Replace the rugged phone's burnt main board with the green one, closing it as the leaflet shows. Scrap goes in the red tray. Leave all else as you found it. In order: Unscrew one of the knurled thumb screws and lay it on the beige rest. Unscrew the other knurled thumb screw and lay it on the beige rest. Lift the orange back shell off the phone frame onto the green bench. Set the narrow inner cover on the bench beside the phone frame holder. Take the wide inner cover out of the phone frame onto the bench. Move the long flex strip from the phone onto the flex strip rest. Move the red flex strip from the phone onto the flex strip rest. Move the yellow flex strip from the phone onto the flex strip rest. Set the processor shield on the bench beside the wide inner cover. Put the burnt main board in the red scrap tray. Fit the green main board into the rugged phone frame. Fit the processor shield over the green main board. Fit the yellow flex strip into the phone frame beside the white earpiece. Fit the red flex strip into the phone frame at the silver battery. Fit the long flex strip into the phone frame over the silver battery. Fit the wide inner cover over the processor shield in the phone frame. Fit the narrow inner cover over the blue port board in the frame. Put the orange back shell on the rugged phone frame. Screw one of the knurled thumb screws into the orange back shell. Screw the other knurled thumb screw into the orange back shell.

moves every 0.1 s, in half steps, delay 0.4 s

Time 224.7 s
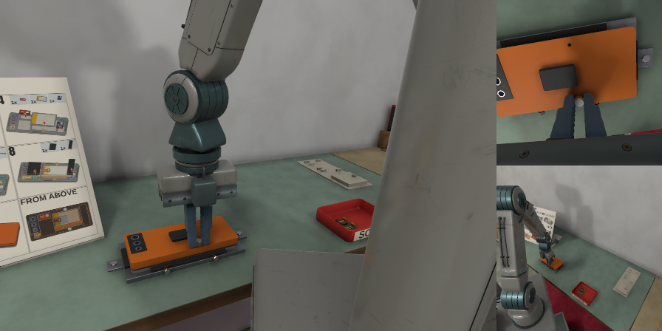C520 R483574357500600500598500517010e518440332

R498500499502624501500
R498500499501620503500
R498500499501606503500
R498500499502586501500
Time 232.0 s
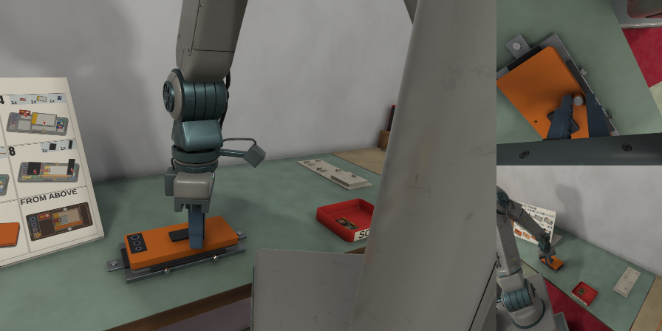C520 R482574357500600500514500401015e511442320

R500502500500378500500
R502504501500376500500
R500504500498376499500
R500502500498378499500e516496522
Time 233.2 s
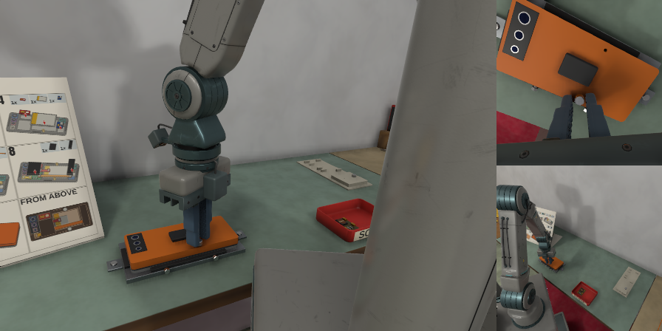C520 R482573357500600500533500594015e522440338

R500502500500378500500
R501502498498378499500
R502502501498378499500
R500504500499380502500e520504524
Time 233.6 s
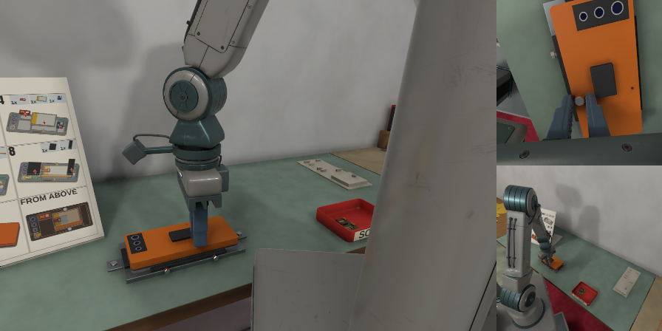C520 R482573357500600500446500584015e526440345

R500504500499384502500
R500508500498394499500
R500510500498412499500
R500508500500448500500
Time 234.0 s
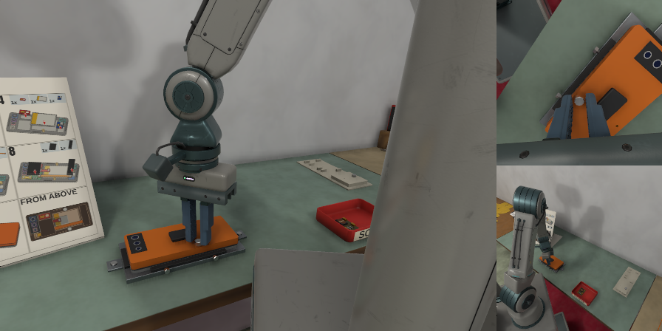C520 R482573357500600500401500512015e530442351

R501504498500480500492
hold
hold
hold
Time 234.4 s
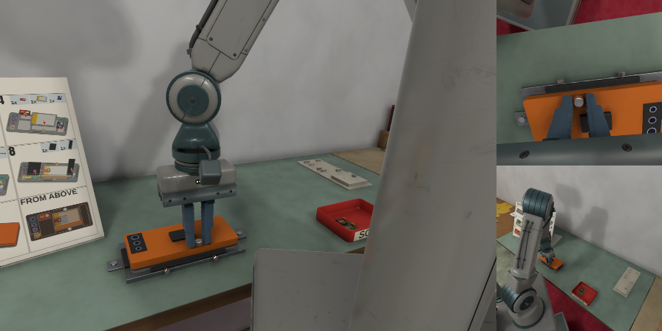C520 R482574357500600500412500452015e532444357

R500504500500500500496
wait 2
R500504500500550500500
R500504500502600501500
R500504500502622501500
R500502500502624501500
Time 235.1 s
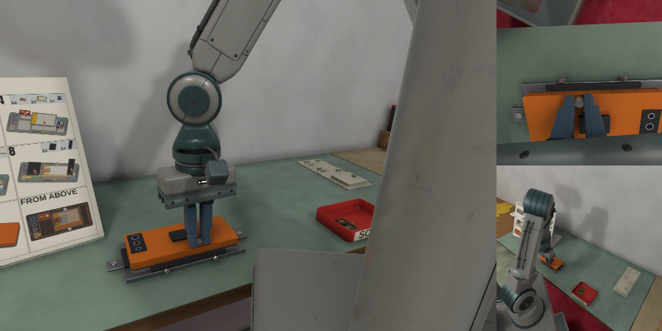C520 R483574357500600500413500450010e532444357

R500502500502624501500
R500502500502622501500
R500502500500622500500
R500502500500618500500
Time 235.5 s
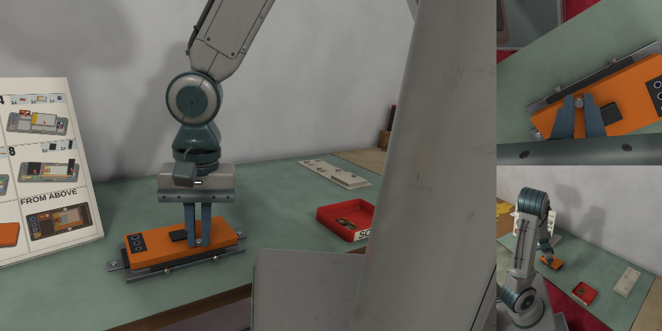C520 R482574357500600500401500516010e528442350

R500502500501590498500
R501502498500560500500
R501502498500544500500
R501502498500540500500
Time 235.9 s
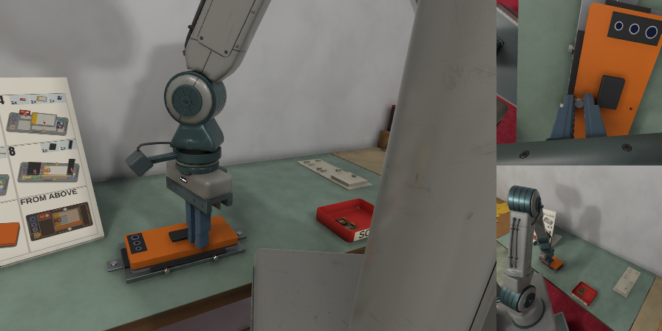C520 R482574357500600500451500587010e525441344

R501502498500540500500
R501502498500544500500e494496478
R501502498501572498500
R501502498503602499500
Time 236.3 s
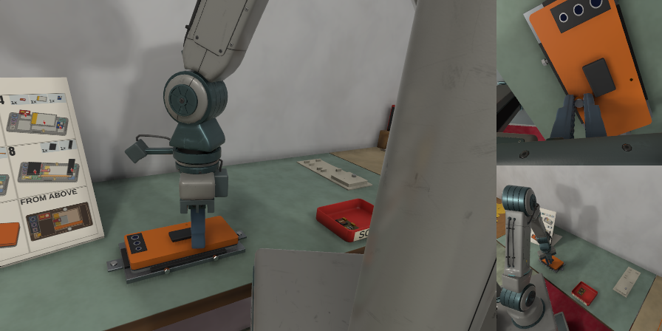C520 R482574357500600500494500600010e523441341

R501502498502620501500
R501502498502624501500
R501502498500622500500
R499500497500616500500
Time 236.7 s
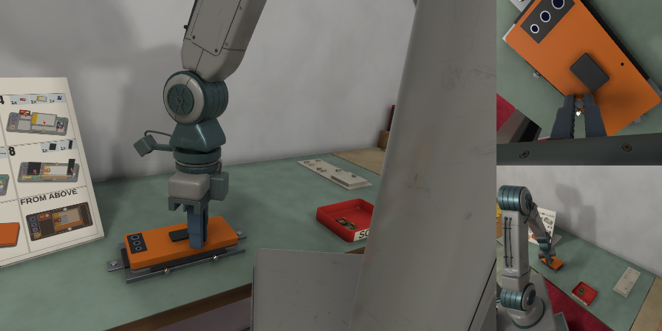C520 R482574357500600500538500592010e520440337

R500502500500500500500
hold
hold
hold
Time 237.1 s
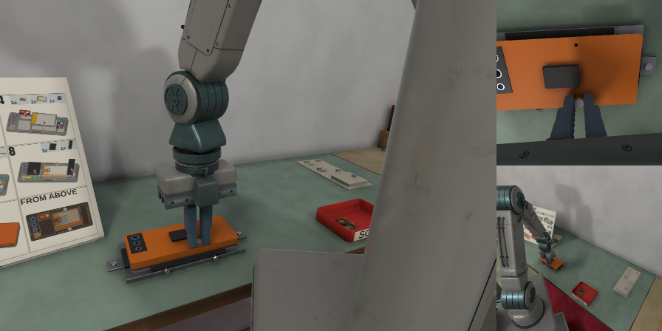C520 R483574357500600500596500529011e517440331

hold
R499502502500506500500
R499502502500548500500
R500502500502594501500
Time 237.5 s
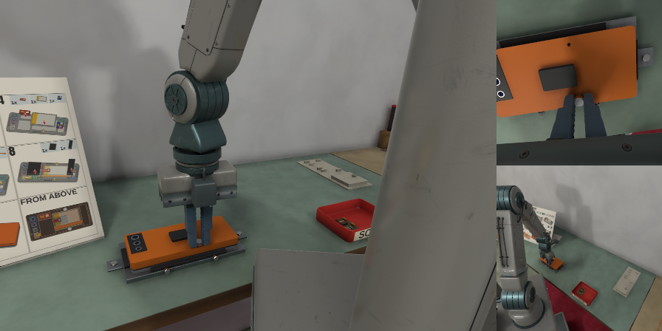C520 R483574357500600500592500539010e518440332

R500500500503618499500
R500500500503614499500
R500500500500574500500
R500500500499528502510
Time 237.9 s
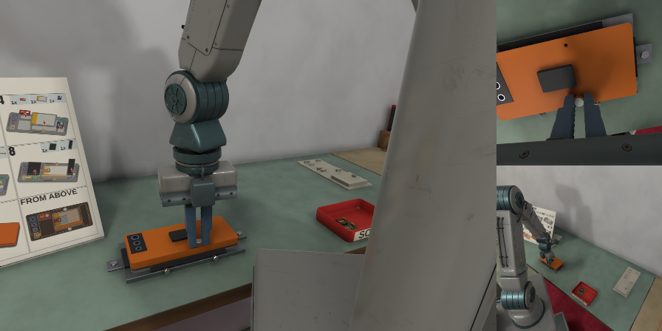C520 R483574357500600500599500517010e517441330

R500502500500504500506
hold
R500502500500500500500
hold
